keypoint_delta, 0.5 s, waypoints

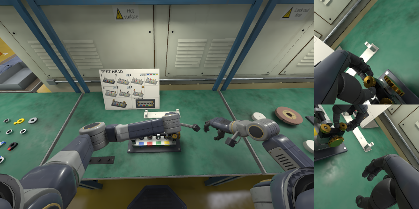R 283 558 282, 0 100 0, -52 0 85, 40, tips 15 19 124, 23 74 125, 7 74 125, -10 40 66, -22 40 60. L 95 587 342, 0 100 0, -24 0 -97, 20, tips 15 -28 124, 24 -63 126, 6 -63 125, -10 -43 56, -22 -42 51. Base. Camera 711, 0 75 66, 100 0 0

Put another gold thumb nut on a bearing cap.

R481501506506501515491501486t500504500i500499500m500498500r500500500l500500500 L500501501499499495501499504t500501500i500498500m500499500r500500500l500500500 B500500500
